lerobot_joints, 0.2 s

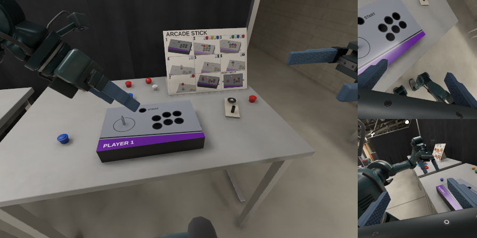R joints 40 36 4 112 -51 87 -29, 364 -168 350, -12 99 -7, 99 12 -3, 110. L joints 65 59 -33 125 -79 89 30, 393 171 254, 27 -55 -79, -59 -74 32, 110. Torso joints 368. Base. Camera 114 10 455, 76 9 -65, 11 -99 0
{"right_j1.pos": 40.1, "right_j2.pos": 36.4, "right_j3.pos": 3.7, "right_j4.pos": 111.8, "right_j5.pos": -50.8, "right_j6.pos": 86.9, "right_j7.pos": -28.9, "right_grip.pos": 100, "left_j1.pos": 65.4, "left_j2.pos": 59.1, "left_j3.pos": -32.7, "left_j4.pos": 124.8, "left_j5.pos": -78.7, "left_j6.pos": 88.6, "left_j7.pos": 30.4, "left_grip.pos": 100, "t1.pos": 367.8, "forward.pos": 0.0, "left.pos": 0.0, "turn_left.pos": 0.0}

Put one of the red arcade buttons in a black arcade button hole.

{"right_j1.pos": 40.1, "right_j2.pos": 36.4, "right_j3.pos": 3.7, "right_j4.pos": 111.9, "right_j5.pos": -50.8, "right_j6.pos": 86.9, "right_j7.pos": -28.9, "right_grip.pos": 100, "left_j1.pos": 70.6, "left_j2.pos": 56.7, "left_j3.pos": -36.7, "left_j4.pos": 125.1, "left_j5.pos": -85.5, "left_j6.pos": 93.1, "left_j7.pos": 38.2, "left_grip.pos": 100, "t1.pos": 367.8, "forward.pos": 0.0, "left.pos": 0.0, "turn_left.pos": 0.0}
